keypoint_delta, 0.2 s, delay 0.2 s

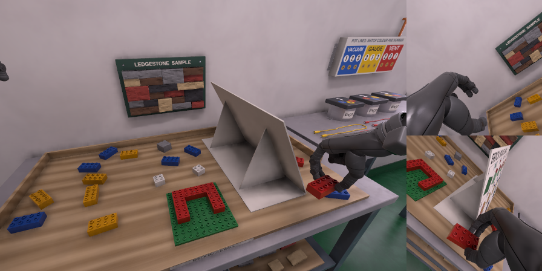R 277 278 301, 0 100 1, -45 0 89, 27, tips 14 24 124, 23 66 125, 6 66 125, -10 42 56, -22 42 51. L -349 68 290, -16 85 50, 27 53 -81, 50, tips 15 -14 124, 23 -80 126, 6 -80 126, -10 -40 66, -22 -40 59. Base. Camera 428, 0 48 88, 100 1 0

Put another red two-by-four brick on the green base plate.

R397499456487500509511501487t501515497i499493498m500493498r500499501l500500500 L500500499498498504500502497t500500500i500500500m500500500r500500500l500500500 B500500500
